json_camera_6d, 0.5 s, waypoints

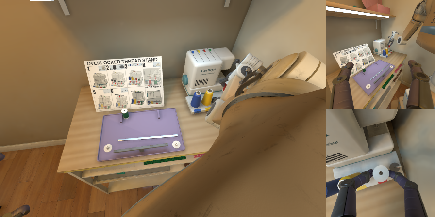R 364 -132 819, 6 19 98, 99 8 -8, 27, tips 0 -22 146, 0 22 146. L -321 154 300, 65 -50 57, 75 53 -40, 126, tips 0 75 146, 0 -74 147. Base. Head -48 52. Camera 724, 0 -62 -79
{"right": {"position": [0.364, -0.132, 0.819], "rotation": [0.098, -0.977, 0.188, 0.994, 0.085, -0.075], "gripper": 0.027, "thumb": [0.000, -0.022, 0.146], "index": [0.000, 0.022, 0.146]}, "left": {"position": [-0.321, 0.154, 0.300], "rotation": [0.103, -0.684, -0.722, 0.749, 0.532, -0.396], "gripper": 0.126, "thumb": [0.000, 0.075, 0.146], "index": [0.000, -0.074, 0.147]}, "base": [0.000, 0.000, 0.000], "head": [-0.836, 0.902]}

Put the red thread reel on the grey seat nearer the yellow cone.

{"right": {"position": [0.364, -0.124, 0.829], "rotation": [0.087, -0.977, 0.192, 0.995, 0.075, -0.069], "gripper": 0.013, "thumb": [0.000, -0.010, 0.141], "index": [0.000, 0.004, 0.139]}, "left": {"position": [-0.321, 0.154, 0.300], "rotation": [0.104, -0.683, -0.723, 0.749, 0.532, -0.395], "gripper": 0.126, "thumb": [0.000, 0.075, 0.146], "index": [0.000, -0.074, 0.147]}, "base": [0.000, 0.000, 0.000], "head": [-0.836, 0.902]}
